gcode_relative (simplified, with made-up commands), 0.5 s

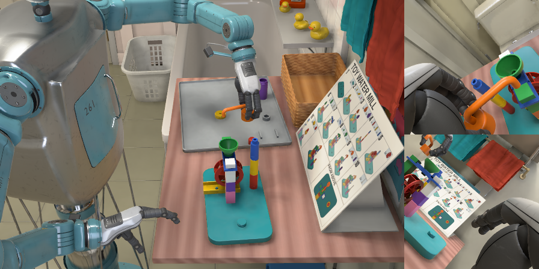R 310 -206 98, 60 30 -74, 66 34 67, 96, tips 15 -12 123, 21 106 124, 4 106 125. L 482 154 216, 0 0 -100, -49 87 0, 26, tips 15 -26 124, 21 -67 125, 4 -68 125. Base. Camera 578 -925 930, -16 79 -59, 98 18 -4

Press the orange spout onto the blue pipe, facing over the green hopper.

T2 G91 G1 X26.0 Y-75.6 Z-0.5 A0.0 B-0.1 C-14.3 S11.9
